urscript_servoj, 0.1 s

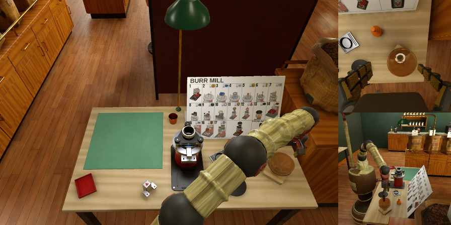R joints 111 43 16 54 0 67 -53, -239 -715 155, 0 1 -100, -84 -54 -1, 131. Torso joints 144. Base. Camera -104 21 1084, 36 -56 -75, -85 -53 -1
servoj([1.9311, 0.7446, 0.2808, 0.9466, -0.0005, 1.1761, -0.9290])
rq_move(1)
set_torso([0.144])
set_base([0.000, 0.000, 0.0000])

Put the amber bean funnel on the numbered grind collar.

servoj([1.9479, 0.7904, 0.2653, 0.9033, -0.0064, 1.1779, -0.9430])
